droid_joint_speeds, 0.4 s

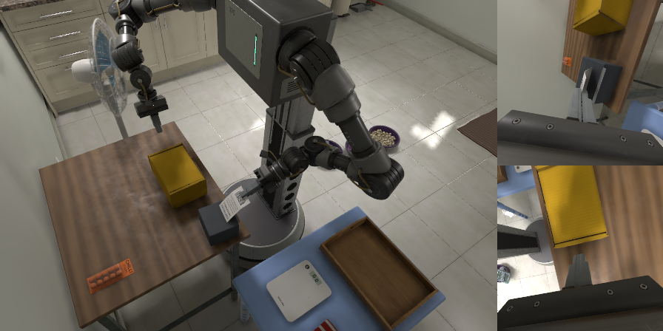R joints 69 39 -92 117 -63 -16 69, 412 -153 954, 0 34 -94, 100 1 0, 0. L joints -26 45 -67 131 67 -15 -84, 268 262 929, 89 -9 -46, -45 5 -89, 0. Torso joints 886. Base. Camera 598 781 1827, -35 -53 -77, -86 51 4

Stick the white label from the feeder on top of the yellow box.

[0.00, 0.00, 0.00, 0.00, 0.00, 0.00, 0.00, 1.00, 0.55, 0.33, -0.15, 0.09, -0.86, -0.21, 0.29, 1.00, 0.000, 0.000, 0.000, 0.000]
